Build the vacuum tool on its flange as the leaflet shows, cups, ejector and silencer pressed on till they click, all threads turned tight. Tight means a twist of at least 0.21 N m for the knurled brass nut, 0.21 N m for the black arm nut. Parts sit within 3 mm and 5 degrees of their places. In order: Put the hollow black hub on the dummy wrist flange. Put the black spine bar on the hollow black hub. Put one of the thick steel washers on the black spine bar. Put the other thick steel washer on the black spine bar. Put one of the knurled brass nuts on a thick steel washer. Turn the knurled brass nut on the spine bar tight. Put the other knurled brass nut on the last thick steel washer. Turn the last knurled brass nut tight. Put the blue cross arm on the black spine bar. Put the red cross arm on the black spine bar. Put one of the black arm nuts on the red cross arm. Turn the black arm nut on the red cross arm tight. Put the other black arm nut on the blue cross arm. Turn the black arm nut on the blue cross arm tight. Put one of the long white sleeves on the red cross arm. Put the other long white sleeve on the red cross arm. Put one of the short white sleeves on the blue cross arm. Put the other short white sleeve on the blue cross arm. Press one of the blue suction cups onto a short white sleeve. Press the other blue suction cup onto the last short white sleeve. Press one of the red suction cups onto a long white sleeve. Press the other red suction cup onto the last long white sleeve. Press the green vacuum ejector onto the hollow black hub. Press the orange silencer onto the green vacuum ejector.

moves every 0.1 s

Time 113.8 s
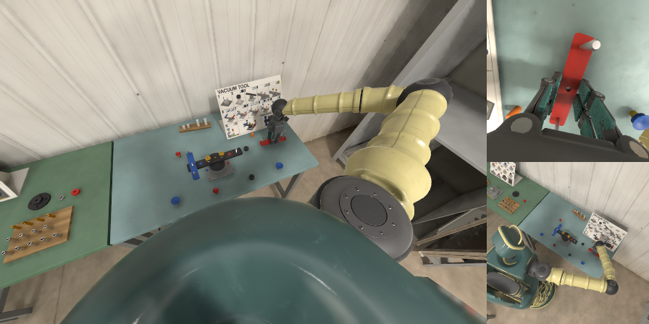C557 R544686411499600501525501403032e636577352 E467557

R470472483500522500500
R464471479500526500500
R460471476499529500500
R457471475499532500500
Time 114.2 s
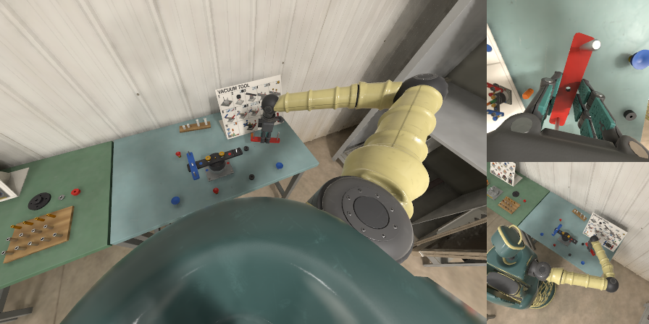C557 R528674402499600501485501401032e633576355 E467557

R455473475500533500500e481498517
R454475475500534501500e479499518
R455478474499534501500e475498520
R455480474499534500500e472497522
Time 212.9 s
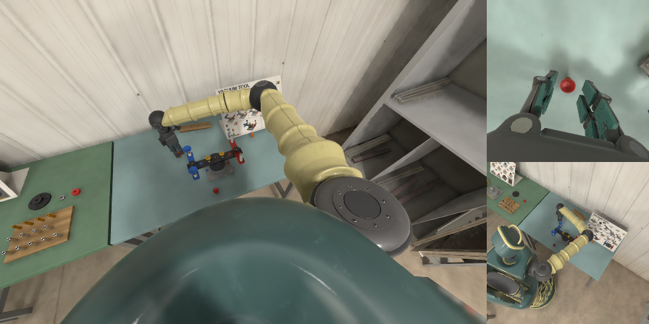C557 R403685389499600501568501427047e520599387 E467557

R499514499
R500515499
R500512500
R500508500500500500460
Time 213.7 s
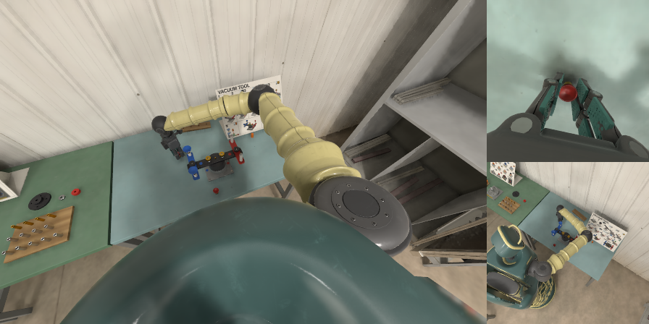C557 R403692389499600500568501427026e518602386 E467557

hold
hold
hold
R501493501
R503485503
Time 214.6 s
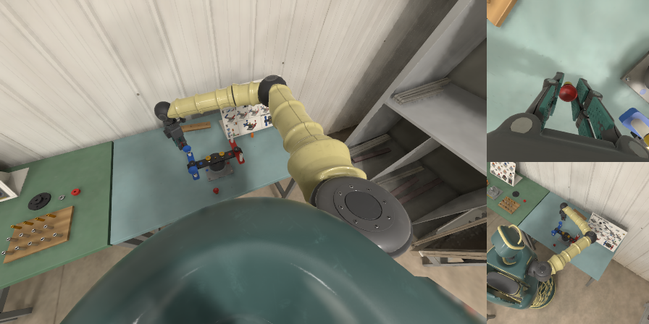C557 R412676396499600501568501427026e528595389 E467557

R543461525
R546462522
R550465516e552481502
R554466512e555485499
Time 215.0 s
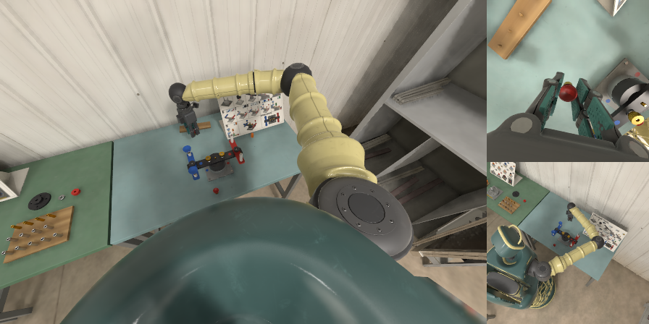C557 R430662404499600501568501427026e549585391 E467557

R557469506
R558471500
R559476493
R559479489
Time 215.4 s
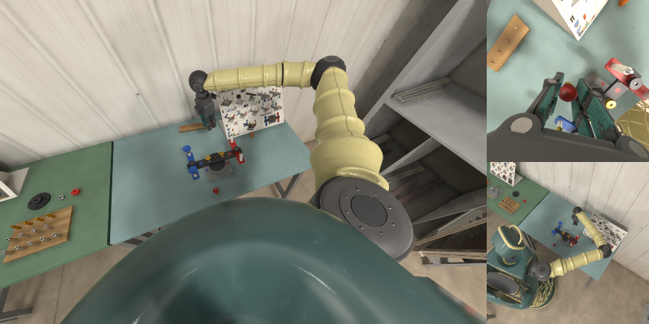C557 R458649404499600501568502427026e574578388 E467557

R559485485e557494483
R555490482e554497481
R545499483e545500482
R534505485
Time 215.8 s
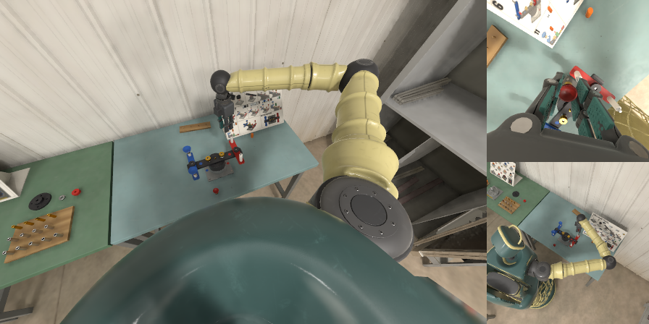C557 R479647397499600501568502427026e596577380 E467557

R520509490
R509510495
R502506498
hold
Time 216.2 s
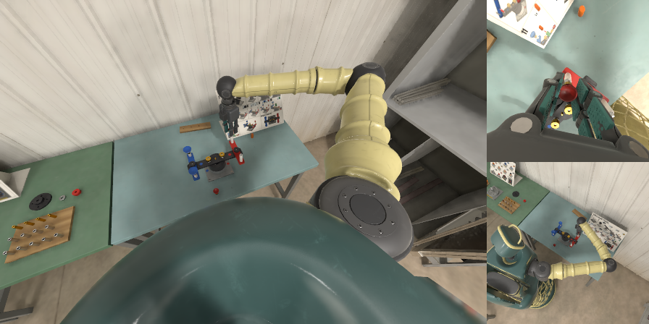C557 R484651395499600500568501427026e602578377 E467557

hold
hold
R499502500
R499505500
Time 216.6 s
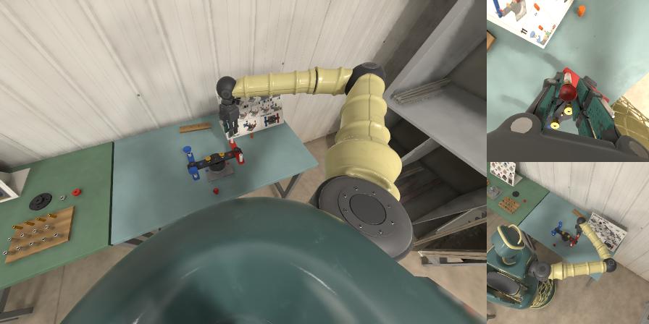C557 R483651395499600500568501427026e601578377 E467557

R500506500
R500505500
R500505499
R499505499
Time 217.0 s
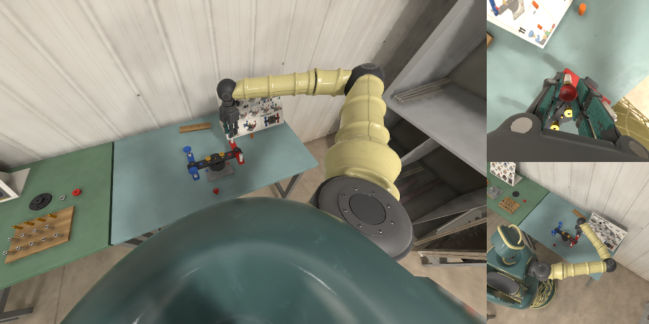C557 R483654395499600500568501427026e601579377 E467557

hold
hold
hold
R500504499
R500508499
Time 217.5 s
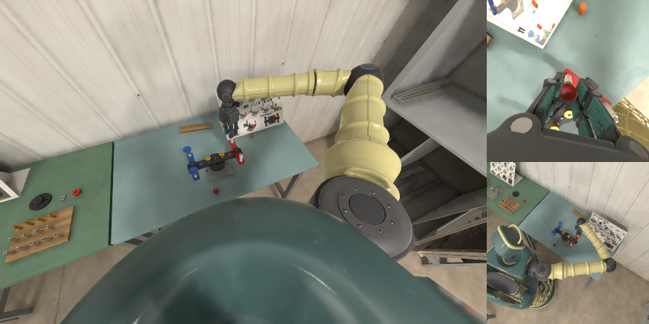C557 R483655395499600500568501427026e601579378 E467557

R499509499
R500510500
R500511500
R500510500500500500500
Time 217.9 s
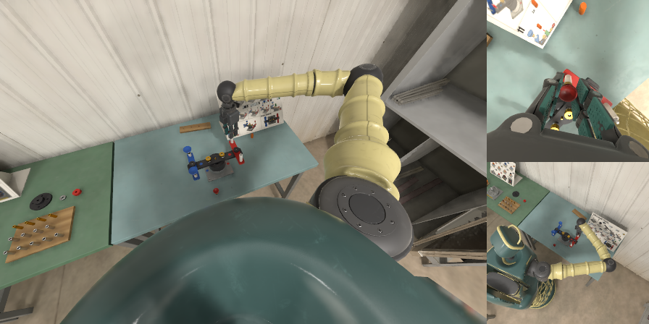C557 R483655396499600501568501427026e601580378 E467557

R500506500
R500502500
R500499500
R500497500
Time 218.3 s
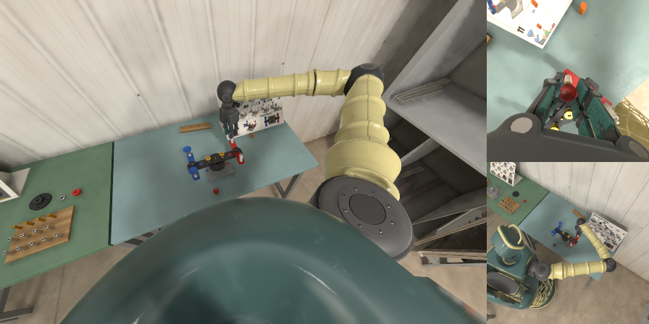C557 R483655395499600501568501427026e601579377 E467557

hold
hold
R500497500500500500517
hold
hold
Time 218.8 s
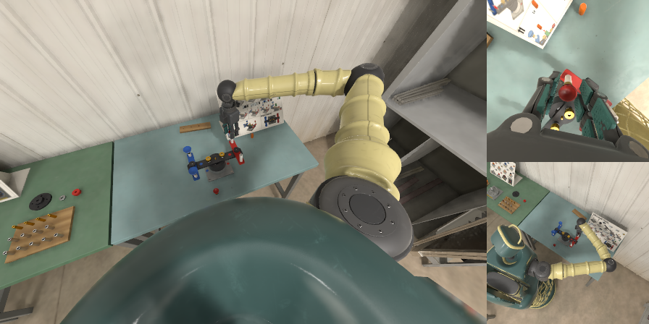C557 R484654395499600501568501427043e601579377 E467557

R499499499
R499496499
R499490498
R497484491
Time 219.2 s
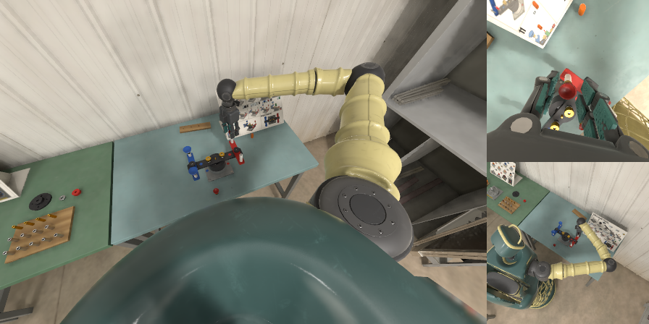C557 R483653395499600501568501427043e601578377 E467557

R493479479e498498501
R489484464
R485497450
R483510443500500500504
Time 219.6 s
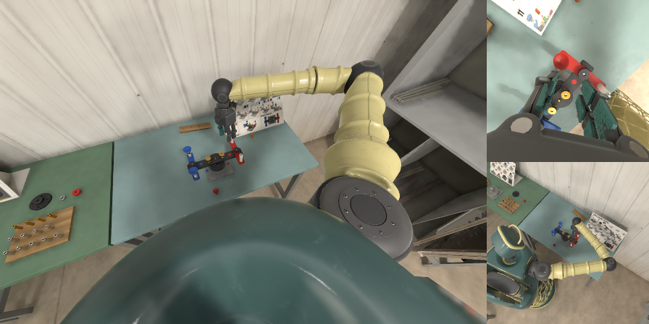C557 R479647381499600501568501427043e599577379 E467557

R483520443
R483526444e475515510
R484529446e472522509
R485533448
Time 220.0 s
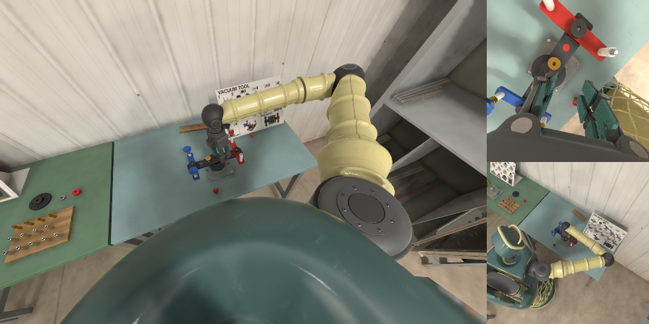C557 R472657357499600501568501427047e588583383 E467557

R485535450
R486538452
R487539457e468530504
R490537466e474530501
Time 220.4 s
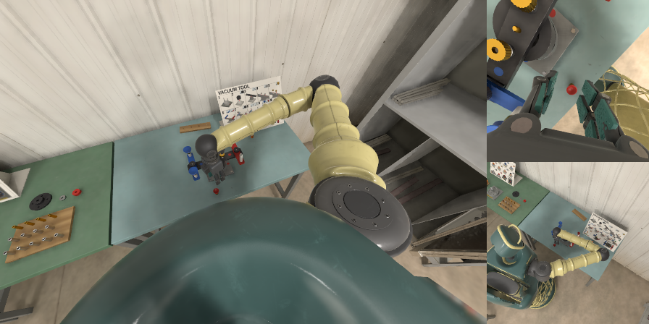C557 R466674337500600501568501427047e573595386 E467557

R494533475e481525499
R496526484e489518499
R498518492e494512498
R499510498e499506499
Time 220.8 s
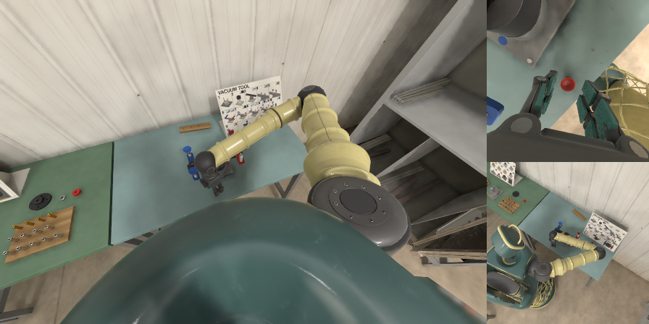C557 R464685330500600501568501427047e567603386 E467557

R500504500
hold
hold
hold
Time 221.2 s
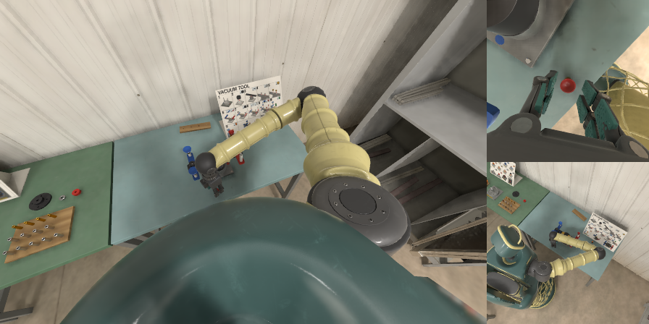C557 R464686330499600501568501427047e567604385 E467557

R499504500
R500509500
R500514500
R500515499
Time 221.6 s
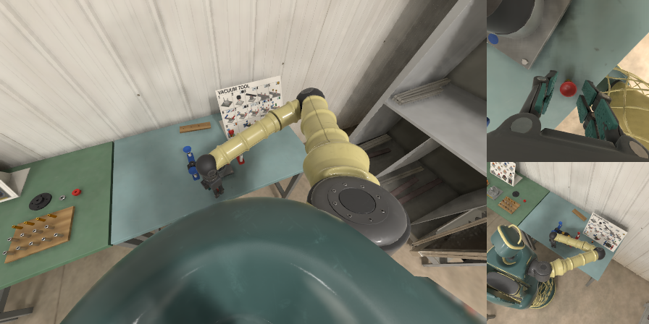C557 R464691330499600501568501427047e567605385 E467557

R500512499
R500507500500500500460
R499503500500499500460
R499501500500499500460
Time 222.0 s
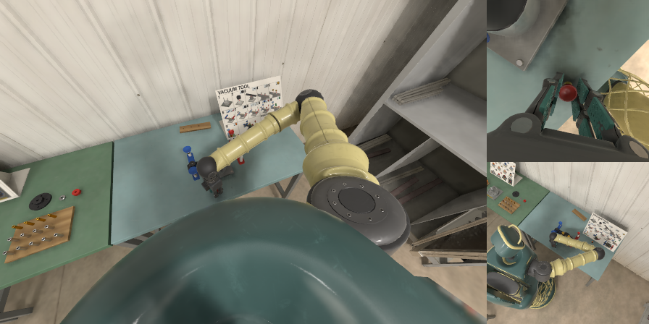C557 R464694330499600501569501427026e566606385 E467557

R500500500500500500473
hold
R500500499
hold
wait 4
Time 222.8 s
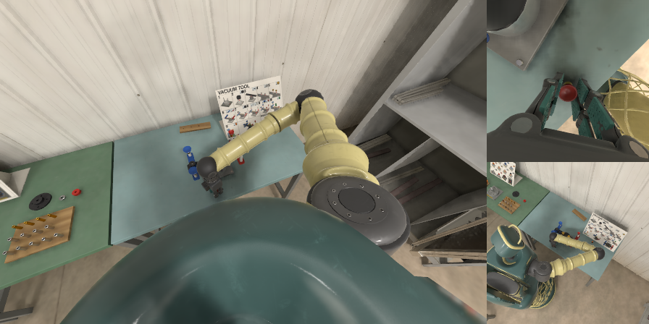C557 R464694330499600501568501427026e566606385 E467557

R500494500e503501499
R501487502
R506477507
R512468513
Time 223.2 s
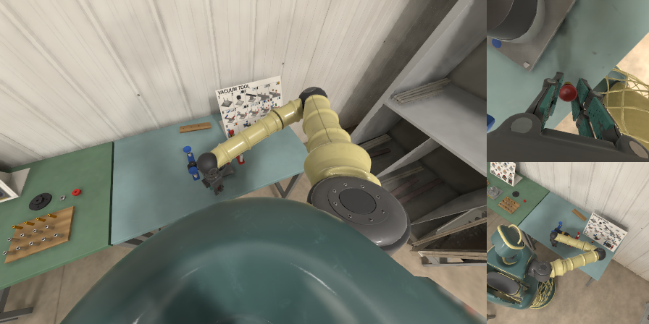C557 R466687332499600501568501427026e569604385 E467557

R518459520e532471499
R524455525e540470495
R527455528e544468492
R527456530e545470489
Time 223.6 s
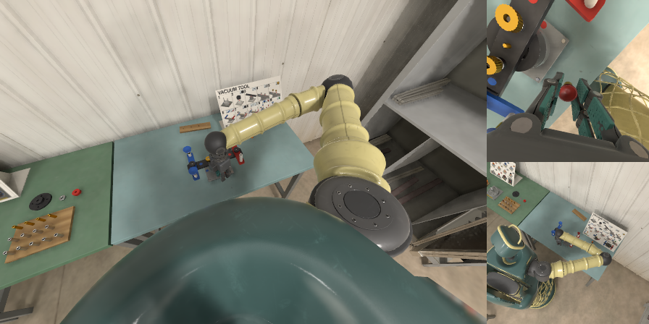C557 R476668342499600501568501427026e585591383 E467557

R529457532
R530459532
R530463532
R529470531
